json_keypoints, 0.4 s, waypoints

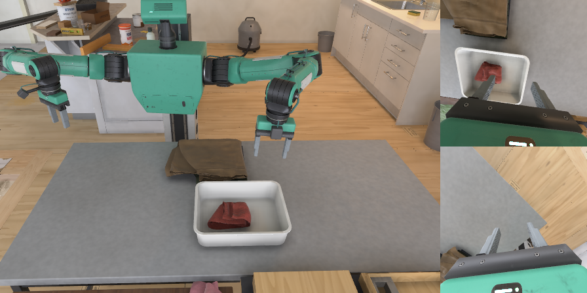R 472 -329 205, 0 1 -100, -51 -86 0, 59. L 627 434 217, 1 -7 -100, -5 100 -7, 79. Base. Camera 1509 338 815, -83 -6 -55, -8 100 1
{"right": {"points": [472.4, -329.4, 324.9, 491.9, -294.4, 205.1, 451.7, -362.8, 204.8]}, "left": {"points": [625.6, 442.2, 336.8, 624.4, 483.9, 213.8, 629.1, 384.7, 220.3]}, "base": [0.0, 0.0, 0.000]}

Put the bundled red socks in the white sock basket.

{"right": {"points": [472.3, -329.3, 325.0, 491.9, -294.2, 205.1, 451.7, -362.6, 204.8]}, "left": {"points": [571.7, 464.7, 342.6, 570.3, 510.3, 221.0, 572.7, 410.9, 224.4]}, "base": [-0.1, 0.0, 0.000]}
